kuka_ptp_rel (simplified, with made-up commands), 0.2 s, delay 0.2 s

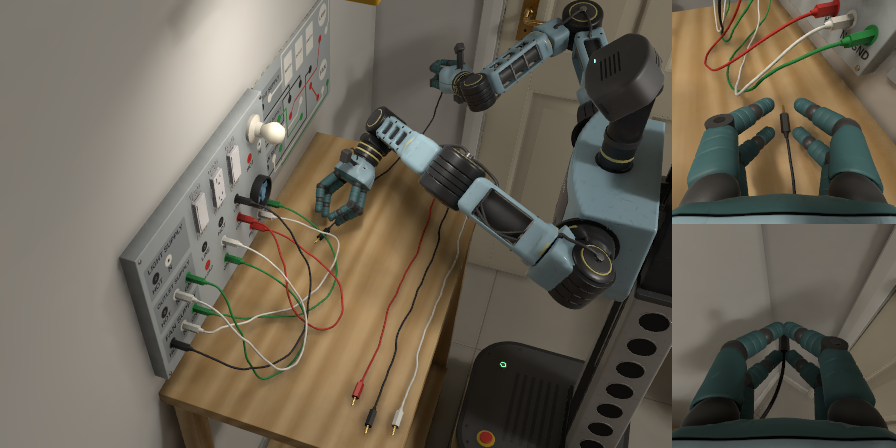R joints 134 70 -140 134 -150 105 23, 470 -426 102, 54 -77 -34, -82 -57 -1, 0, tips 19 -6 131, 19 6 131, -19 9 132, -19 -9 132. L joints 112 -11 -130 60 -91 102 37, 575 108 56, 30 77 -56, 93 -36 0, 19, tips 19 18 131, 19 -18 131, -19 -18 131, -19 18 131. Torso joints 565. Base. Camera 189 1164 1169, 23 -66 -71, -94 -34 0

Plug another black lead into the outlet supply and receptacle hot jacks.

R: GRIP(0.3)
L: PTP_REL {A1 -1.97, A2 -1.76, A3 -1.70, A4 -0.92, A5 -2.76, A6 0.87, A7 0.96}
L: GRIP(12.9)
L: SET_thumb({thumb_x 0.0, thumb_y -3.9, thumb_z -1.0})
L: SET_index({index_x 0.0, index_y 5.3, index_z -1.0})
L: SET_middle({middle_x 0.0, middle_y 5.1, middle_z -1.0})
L: SET_ring({ring_x 0.0, ring_y -5.1, ring_z -1.0})
